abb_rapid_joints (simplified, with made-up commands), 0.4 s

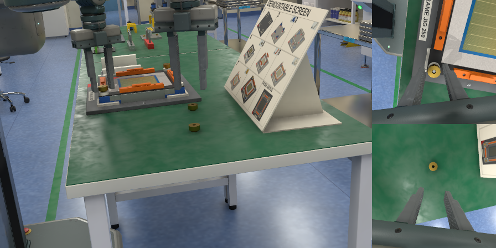R joints 92 76 -90 119 -89 91 -23, 477 -445 130, 0 0 -100, 91 -41 0, 46. L joints 92 -8 -101 127 -95 80 64, 283 -108 66, 0 0 -100, 94 33 0, 39. Torso joints 663. Base. Camera 299 -1424 385, 15 93 -33, 98 -19 -7
T_ROB_R: MoveAbsJ [91.9,76.0,-90.0,118.8,-88.8,91.4,-23.2], v10, fine, tool0;
T_ROB_R: g_MoveTo 46.0;
T_ROB_L: MoveAbsJ [92.1,-7.6,-100.9,127.1,-95.2,80.1,64.4], v10, fine, tool0;
T_ROB_L: g_MoveTo 39.2;
Set_torso [663.0];
Set_base [0.0,0.0,0.0];

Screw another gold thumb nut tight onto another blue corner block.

T_ROB_R: MoveAbsJ [91.6,76.0,-89.8,118.9,-88.9,91.4,-23.2], v10, fine, tool0;
T_ROB_L: MoveAbsJ [90.0,-7.1,-99.6,126.9,-95.8,82.3,117.3], v30, fine, tool0;
